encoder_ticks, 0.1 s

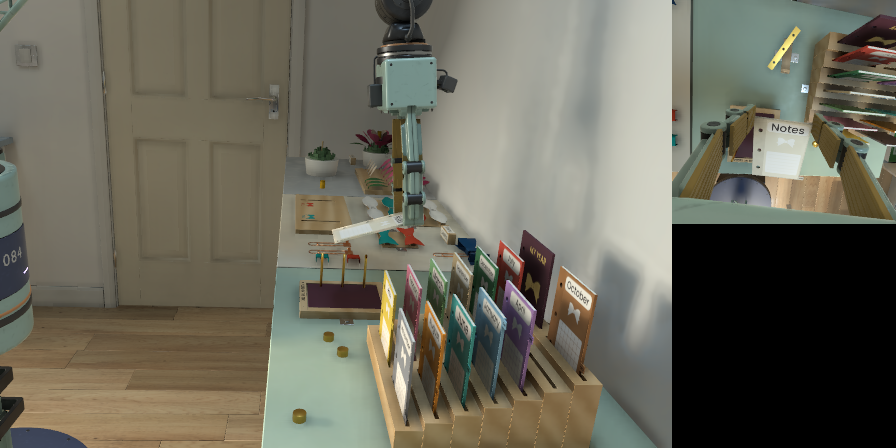R joints 6 40 96 -9 39 0, 871 -125 207, 10 -11 -99, 1 -99 11, 90. Torso joints 149. Base. Camera 701 -1068 466, 5 95 -30, 100 -3 6
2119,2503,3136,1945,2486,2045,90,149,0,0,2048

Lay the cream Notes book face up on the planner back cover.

2105,2555,3072,1996,2607,2013,80,149,0,0,2048
